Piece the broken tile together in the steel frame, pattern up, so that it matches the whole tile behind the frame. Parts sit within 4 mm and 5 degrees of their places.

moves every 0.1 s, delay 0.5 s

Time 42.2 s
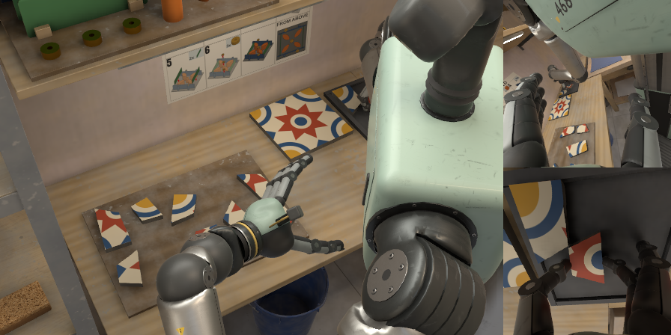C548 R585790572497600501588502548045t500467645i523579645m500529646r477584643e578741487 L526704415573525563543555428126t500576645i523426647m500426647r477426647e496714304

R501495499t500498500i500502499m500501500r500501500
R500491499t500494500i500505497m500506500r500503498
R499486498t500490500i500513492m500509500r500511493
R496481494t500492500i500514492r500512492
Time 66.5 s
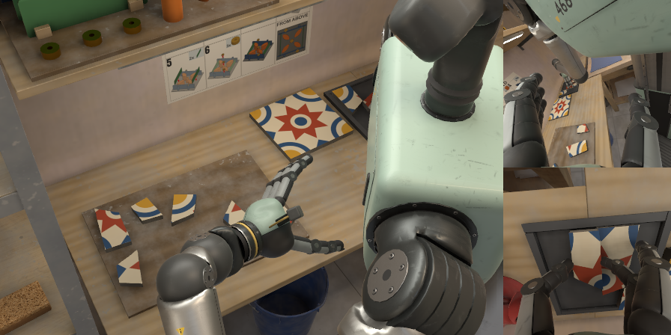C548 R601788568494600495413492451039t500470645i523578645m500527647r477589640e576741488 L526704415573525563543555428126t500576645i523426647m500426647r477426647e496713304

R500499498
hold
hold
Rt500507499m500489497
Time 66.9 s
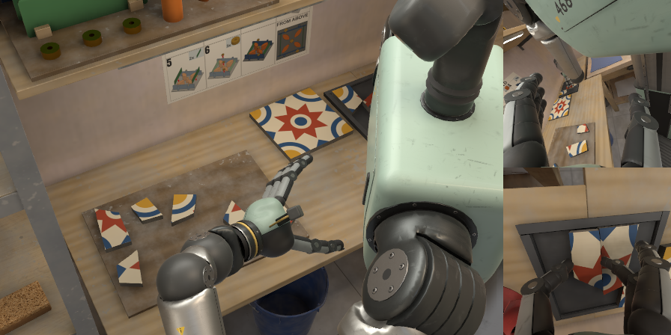C548 R602788568485598491415483451039t500470645i523578645m500527647r477589640e575739492 L526704415573525563543555428126t500576645i523426647m500426647r477426647e496713304

R501498499t500502499m500496499
R501497499t500499500m500501500
hold
R501497499m500501500
Rt500499500i500503499m500502500r500502499
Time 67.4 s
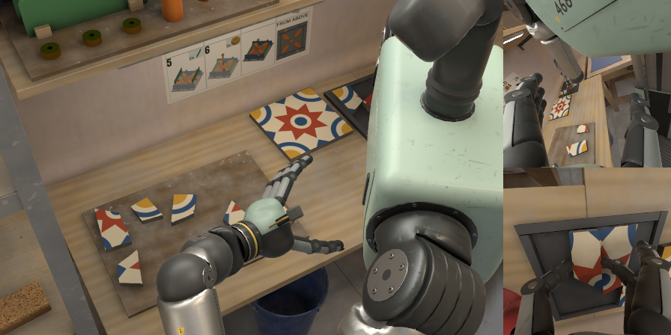C548 R601788568485598491415483451039t500470645i523578645m500527647r477589640e574739492 L526704415573525563543555428126t500576645i523426647m500426647r477426647e496713304

Rt500497500i500513493m500504500r500507495
Ri500517490
Rt500498500i500516489
Ri500512491r500504496
R501498499t500498500i500508493m500501500r500504496
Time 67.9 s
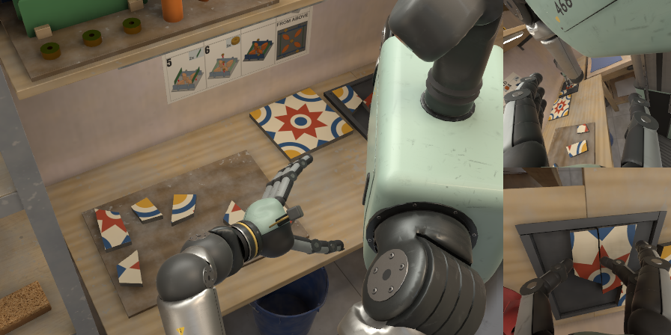C548 R601788568485598491415483451042t500469645i523578645m500528647r477589640e575739492 L526704415573525563543555428126t500576645i523426647m500426647r477426647e496713304

R501493499t500495500m500505500
R500487498
R495483495502500497500i500502498r500505496
R489483489504501493500
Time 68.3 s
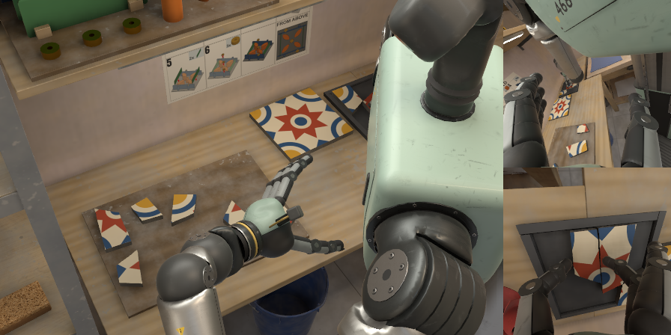C548 R601788568485598491415483451048t500467645i523595635m500532647r477595635e575739493 L526704415573525563543555428126t500576645i523426647m500426647r477426647e496713304

R477487478504503492500
R467491468504507493500r500504497
R461495463503516495500r500504496
R459498462502524497500r500504496
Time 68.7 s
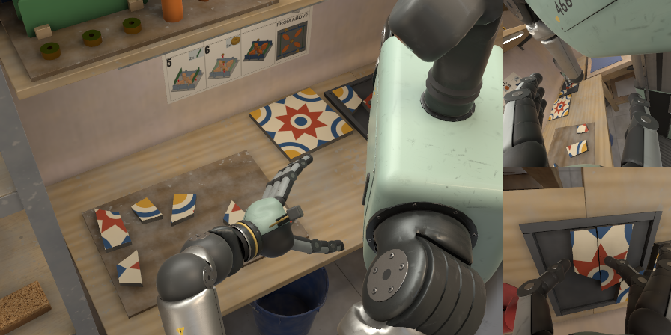C548 R601784568486599491414483451055t500463645i523601630m500536647r477595636e575740491 L526704415573525563543555428126t500576645i523426647m500426647r477426647e496713304

R461501462500530498500r500503497e512502459
R461501462499534500500e514499464
R461501463500535501500e513497468
R461501463500535502500e514496471
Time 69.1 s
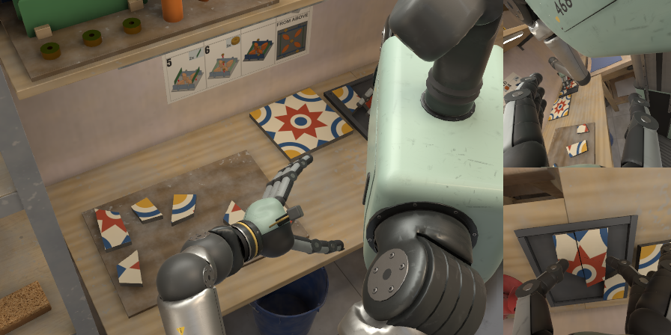C548 R590779558498600498409497458057t500462645i523602629m500537647r477599632e574744472 L526704415574525563543555428126t500576645i523426647m500426647r477426647e496713304

R461501462499535502500e516495475
R461501462499535501500e518494480
R461501463499536500500e524492488
R462500463499536501500e526492496
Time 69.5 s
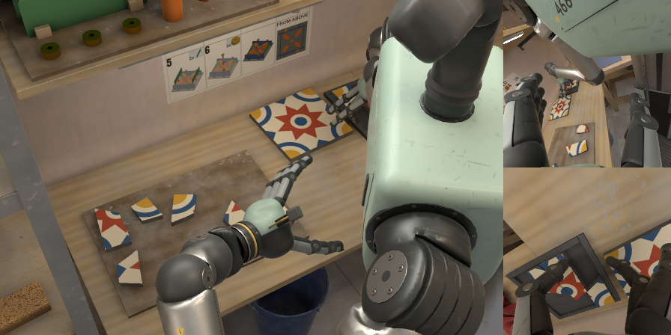C548 R572778542501600500400501504057t500462645i523602629m500537647r477602629e580744455 L526704415574525563543555428126t500576645i523426647m500426647r477426647e496713304

R462500463500536501500e524493502
R462501463499536500500
R462501464499535500500
R462501464500535500500
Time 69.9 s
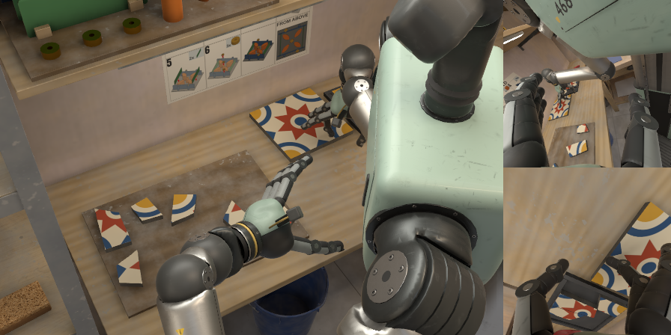C548 R554779526500600500416500555057t500462645i523602629m500537647r477602629e590741446 L526704415574525563543555428126t500576645i523426647m500426647r477426647e496714304

R462500464500536500500
R462500464500536500500
R462501465500535500500
R462501465500535500500
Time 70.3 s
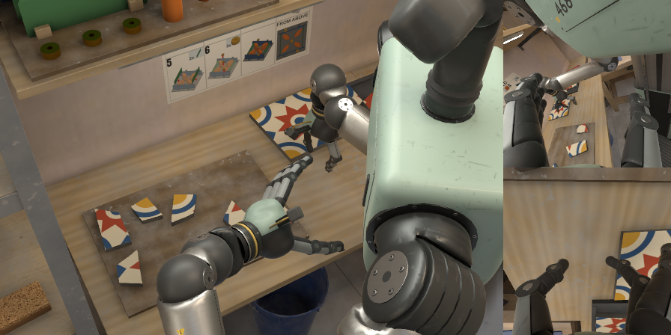C548 R536778510500600500457500590057t500462645i523603629m500537647r477602629e600738450 L526704414573525563543555428126t500576645i523426647m500426647r477426647e496714304

R462503465500535500500
R463504467500533500500
R467505471500528500500
R474505478500523500500
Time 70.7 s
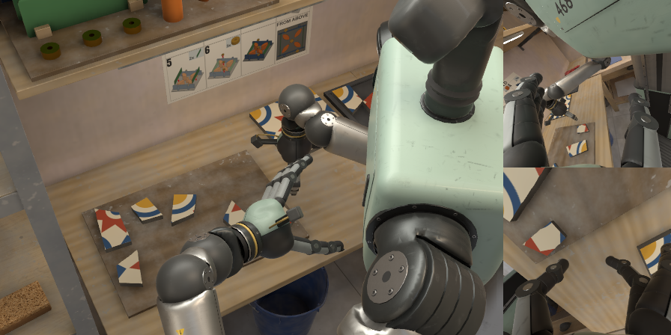C548 R519778493501600501510499600057t500462645i523603629m500537647r477602629e600739464 L526704415573525563543555428126t500576645i523426647m500426647r477426647e496714304

R484504486500517501500
R492502493500511501500
R497500497500506500500
hold
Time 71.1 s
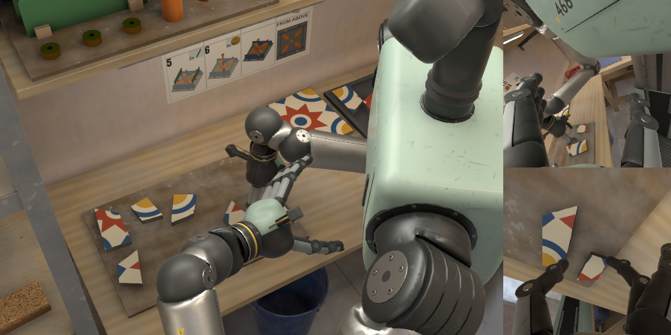C548 R501779478501600500557499582057t500462645i523603629m500537647r477602629e587742474 L526704415573525563543555428126t500576645i523426647m500426647r477426647e496714304

hold
hold
hold
hold
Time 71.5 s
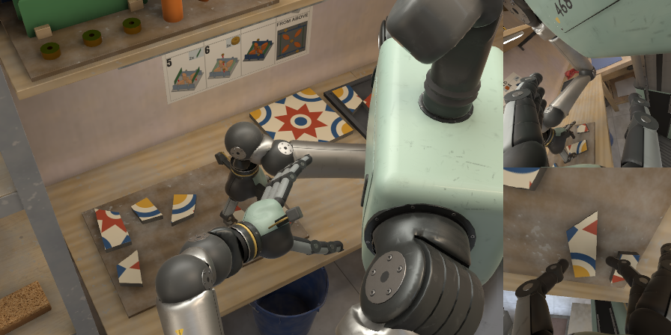C548 R495781472500600500574500567057t500462645i523603629m500537647r477602629e582743476 L526704414573525563543555428126t500576645i523426647m500426647r477426647e496714304

hold
R501500501
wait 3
R500507501
R498514502
